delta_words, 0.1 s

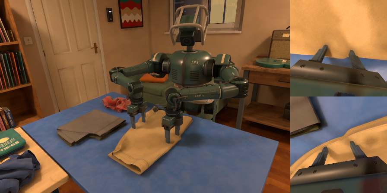R -66 515 886, 0 100 -1, 65 0 76, 71. L 102 515 742, 0 100 -1, 66 1 75, 70. Base. Camera 1311, -2 37 93, 100 6 0

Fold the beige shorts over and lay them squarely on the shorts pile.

R down 6 tipaway 0 L down 4 tipaway 0 open 3 B500500500
